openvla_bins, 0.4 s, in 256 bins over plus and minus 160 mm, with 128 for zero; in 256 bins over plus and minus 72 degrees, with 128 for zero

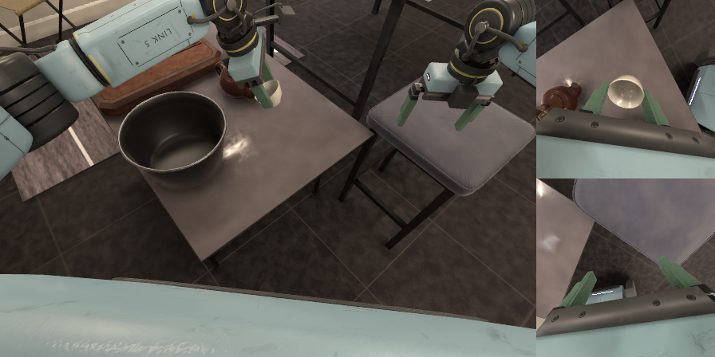R 341 -119 579, 0 53 85, 99 9 -6, 110. L -1 -186 582, 36 40 84, -5 91 -41, 57. Camera 579, 0 -53 -85

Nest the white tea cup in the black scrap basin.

128 128 128 128 128 128 255 54 139 117 131 107 141 118
